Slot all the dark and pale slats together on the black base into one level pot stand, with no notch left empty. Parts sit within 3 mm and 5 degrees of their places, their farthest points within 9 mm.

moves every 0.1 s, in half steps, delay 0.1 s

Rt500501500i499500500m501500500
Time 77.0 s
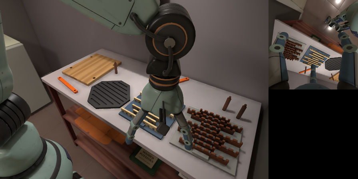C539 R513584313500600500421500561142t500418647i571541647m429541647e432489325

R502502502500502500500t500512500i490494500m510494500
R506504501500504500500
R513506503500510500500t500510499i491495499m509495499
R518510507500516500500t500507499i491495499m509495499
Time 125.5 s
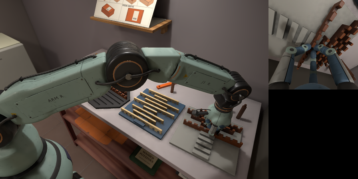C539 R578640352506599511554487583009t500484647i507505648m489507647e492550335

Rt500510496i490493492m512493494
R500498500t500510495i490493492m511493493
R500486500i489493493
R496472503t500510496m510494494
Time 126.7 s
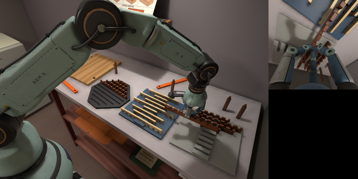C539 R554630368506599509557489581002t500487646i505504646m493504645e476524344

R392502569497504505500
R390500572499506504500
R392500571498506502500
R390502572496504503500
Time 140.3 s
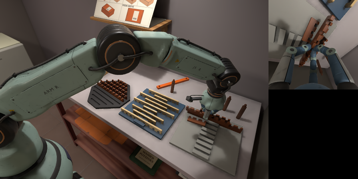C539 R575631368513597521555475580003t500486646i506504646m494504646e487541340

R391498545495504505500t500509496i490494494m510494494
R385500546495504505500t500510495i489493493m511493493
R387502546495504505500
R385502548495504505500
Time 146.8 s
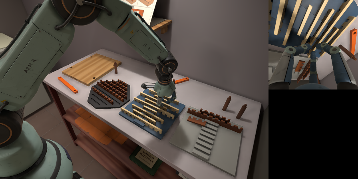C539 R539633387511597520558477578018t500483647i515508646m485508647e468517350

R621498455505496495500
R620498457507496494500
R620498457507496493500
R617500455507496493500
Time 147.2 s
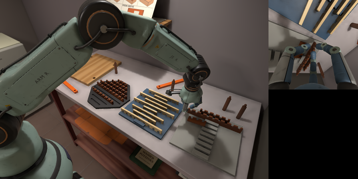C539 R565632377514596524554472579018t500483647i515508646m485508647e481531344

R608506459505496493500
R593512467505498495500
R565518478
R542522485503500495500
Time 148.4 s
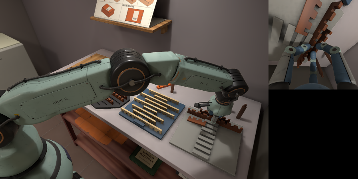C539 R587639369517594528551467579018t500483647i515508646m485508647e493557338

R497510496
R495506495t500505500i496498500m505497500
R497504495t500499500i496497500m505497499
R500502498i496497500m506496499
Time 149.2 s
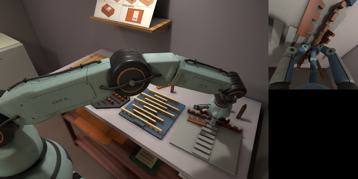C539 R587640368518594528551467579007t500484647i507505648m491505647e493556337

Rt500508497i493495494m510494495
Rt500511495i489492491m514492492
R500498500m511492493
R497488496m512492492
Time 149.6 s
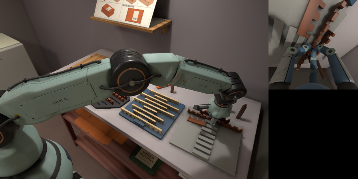C539 R587640368517594528551467579003t500486646i506504646m494504646e493556337

R494478493t500510495
R485470489i489493493
R475468487498502502500m511493493
R453464491
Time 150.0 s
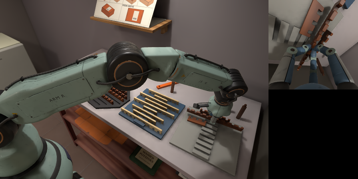C539 R584635366517594528552467579002t500486646i506504646m495504646e491547337

R429468502496502503500
R409478525495504503500
R397492544493504506500
R387500554493504507500
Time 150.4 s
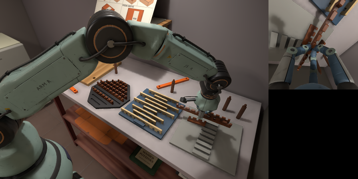C539 R566630370516596525555470578002t500486646i506504646m495504646e480528341

R385502556493504507500
R389502556493504507500
R387500556493504507500
R389500556493504507500
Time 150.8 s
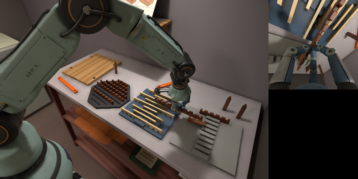C539 R541630382513597519558477578002t500486646i506504646m495504646e467516348

R385502556491504508500
R387502556491504508500
R387500556493504507500
R389500556493504506500
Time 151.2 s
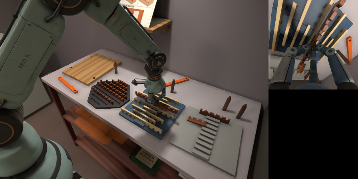C539 R516631394509599513562484577002t500486646i506504646m495504646e455508354

R389502556493504506500
R389502556493506507500
R391502555493506507500
R389502556495504507500
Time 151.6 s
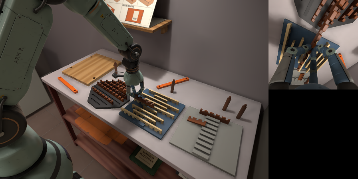C539 R494631405506599508565490575002t500486646i506504646m495504646e447505359

R389500556495504507500
R391500555493504507500
R394502552493504507500
R411514545495504505500
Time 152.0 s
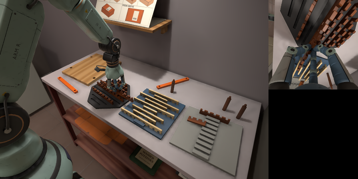C539 R467631418502600503568497573002t500486646i506504646m495504646e435504366

R432524534497504505500
R454530524
R478528513
R493516504500500502500
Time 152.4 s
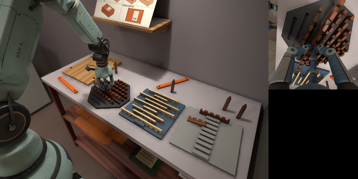C539 R456637423500600501569499572002t500486646i506504646m495504646e432507372

R498506500
hold
hold
R498506498511502492500
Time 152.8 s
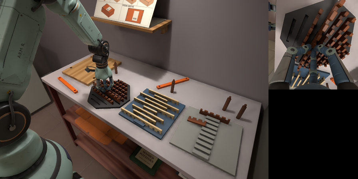C539 R456638423499600501569500572002t500486646i506504646m495504646e433507373

R495514497519504484500
R493512495514504489500
R496508499
R500506498
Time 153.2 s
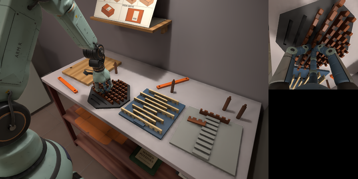C539 R455640423507599510571488570002t500486646i506504646m495504646e431506372

R499504496
R499502496
R502504500496500503500
R504506501493500506500
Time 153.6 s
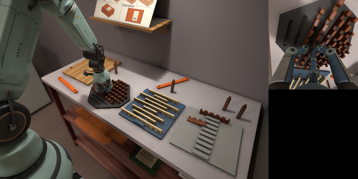C539 R455641423506599509571489570002t500486646i506504646m495504646e431506372

R505508503489500508500
R505508505487500509500
R503504505489500508500
R501502504
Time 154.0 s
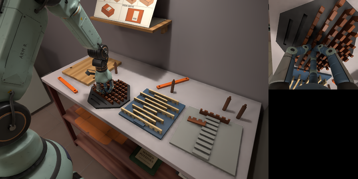C539 R456643423500600501571499570002t500486646i506504646m495504646e434510375

hold
hold
Rt500505498i494496497m506496497
R500498500t500500499i499500500m501500500
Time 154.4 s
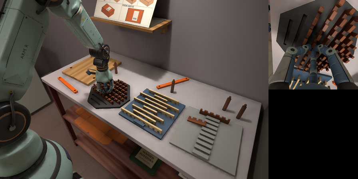C539 R456643423499600501571500570003t500486647i507504646m495504646e434510375

Rt500498500i502501500m498501500
R500498500t500496500i503502500m496502500
R502486500t500496500i507504500m493504500
R506474499t500496500m493503500
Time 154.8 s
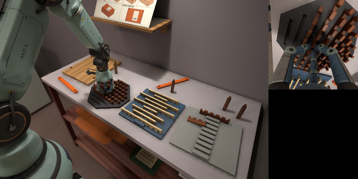C539 R456641423499600501571500570011t500482647i510506646m491506646e434509375

R523466491502498498500t500501500
R543466483t500501500i504502500m495502501
R572478473504498497500
R595492464507496494500
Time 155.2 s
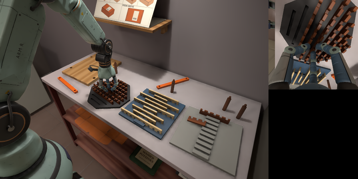C539 R465635420501600502570498571020t500482647i515509647m485509647e436506369

R610496459509494492500
R615496456509496492500
R617498455507496493500
R617498455507494493500
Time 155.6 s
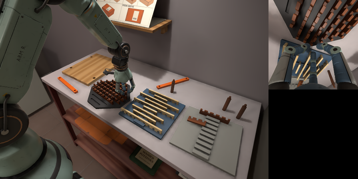C539 R490634411505599509567490574021t500482647i516509647m484509647e445507363

R619498455509494492500
R619498455509496492500
R621498453509496492500
R619498453508496490500
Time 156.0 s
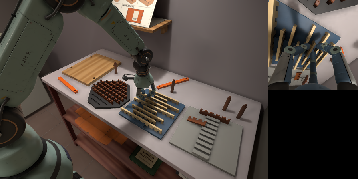C539 R517633401510598516563482575021t500482647i516509647m484509647e457511358

R617498455508496490500
R620498457509494492500
R618498457509494492500
R619498455509496492500
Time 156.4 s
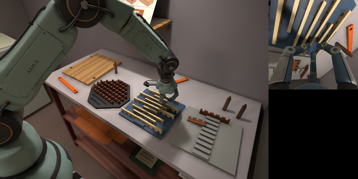C539 R539633393514597522560475576021t500482647i516509647m484509647e466517353

R621498455508496490500
R617498455508496490500
R617498455509496492500
R616498458509496492500
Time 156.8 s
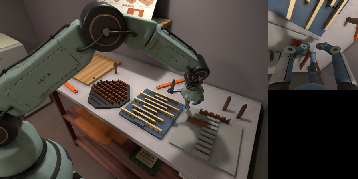C539 R569632382518594529555466576021t500482647i516509647m484509647e482533345

R606506462509496492500
R593514467507496493500
R567520476505498495500
R538520486503500495500
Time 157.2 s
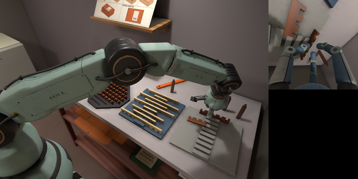C539 R587634375521592534551461576021t500482647i516509647m484509647e491549340

R517512494
hold
hold
R500508502
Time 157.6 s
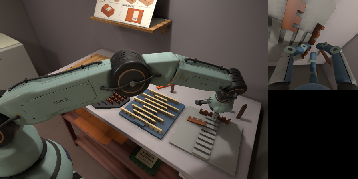C539 R590636374522591534551459576021t500482647i516509647m484509647e493557338

R502516502
R500518502
R500514500t500505500i496497500m505497500
R497510496
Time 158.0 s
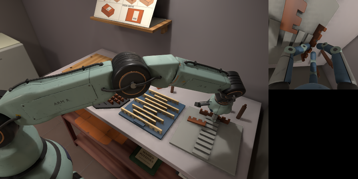C539 R591639374522591534551459576021t500482647i516509647m484509647e494559338

R497506495t500505500i496497500m505497500
R497502496t500500499i495497500m505497500
Rt500499500i495497500m506496500
Ri494497499m506496499
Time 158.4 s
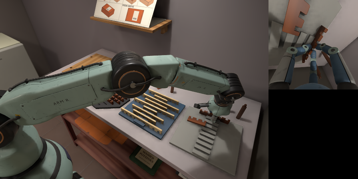C539 R590641373522591534551459576010t500485647i511507647m490506648e494558338

Ri494496499m506496499
Ri494496499
Rt500502499i498498498m504497498
Rt500506497i494495495m508494494
Rt500507497i493495495
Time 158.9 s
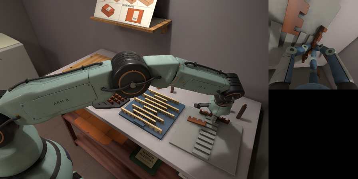C539 R590641374522591534551459576005t500485646i507505647m494505648e494558338

R500498498m508494495
R497488496
R494478491
R485468485i493495496m508494495
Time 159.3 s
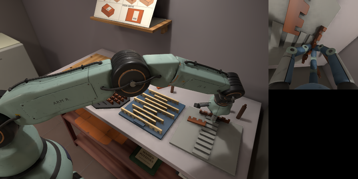C539 R590638373522591534551459576003t500486646i507504646m495504647e493555338

R470464484t500507497i492495495m509494494
R447466489498500502500t500508496i490494494m510493493
R422470498495502505500t500509496m511493493
R399480517493504506500t500510496i488493493m512492492
